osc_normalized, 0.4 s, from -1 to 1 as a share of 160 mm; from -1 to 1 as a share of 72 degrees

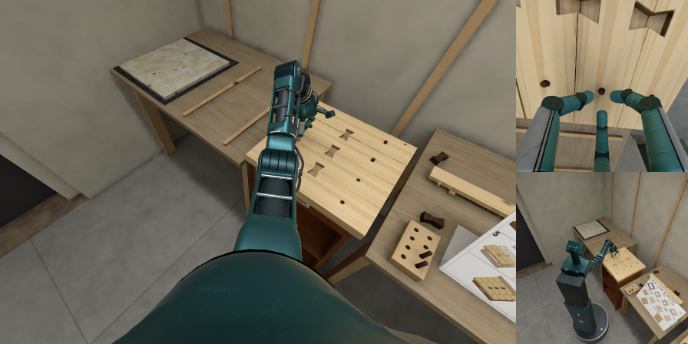R 660 -174 145, -2 2 -100, -43 90 3, 30, tips 0 -23 153, 20 12 152, -20 12 152. Base. Camera 103 -4 698, 58 -3 -82, -6 -100 0

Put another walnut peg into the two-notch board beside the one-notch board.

[-0.279, -0.241, 0.013, -0.001, 0.012, -0.094, 0.73, 0.000, 0.039, -0.008, -0.035, -0.023, -0.013, 0.039, -0.023, -0.013, 0.000, 0.000, 0.000]
